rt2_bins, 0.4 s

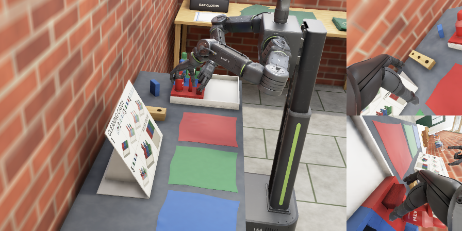R 392 27 91, 48 1 -88, -2 100 0, 81, tips 12 -8 104, 20 87 105, 6 86 105, -9 34 55, -18 33 50. L 450 347 252, 0 0 -100, -97 24 0, 81, tips 12 8 104, 20 -86 105, 5 -86 106, -9 -34 56, -18 -33 50. Base. Camera 292 1920 996, 11 -86 -50, -99 -15 4

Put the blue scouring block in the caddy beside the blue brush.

0 124 128 177 128 128 128 1 128 128 128 128 128 128 128 128 128 128 128 128 128 128 128 128 128 128 128 128 128 0 128 128 128 128 128 128 128 128 128 128 128 128 128 128 128 128 128 128
